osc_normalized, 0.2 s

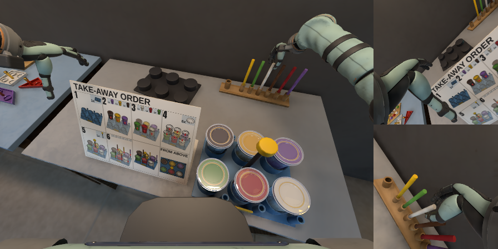R 678 -367 189, 0 0 -100, 100 -2 0, 28, tips 13 19 105, 20 60 105, 6 60 105. L 417 294 325, 0 0 -100, -97 24 0, 81, tips 13 24 95, 18 -102 96, 3 -103 97. Base. Head 0 52. Camera 110 0 583, 55 0 -83, 0 -100 0

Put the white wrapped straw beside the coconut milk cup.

[0.003, 0.000, -0.045, 0.000, 0.000, 0.000, 0.32, 0.000, 0.000, 0.000, 0.000, 0.000, 0.000, 0.000, 0.000, 0.000, 0.000, 0.000, 0.000, 0.000, 0.000, 0.000, -1.00, 0.000, 0.000, 0.000, 0.000, 0.000, 0.000, 0.000, 0.000, 0.000, 0.000, 0.000, 0.000, 0.000, 0.000]
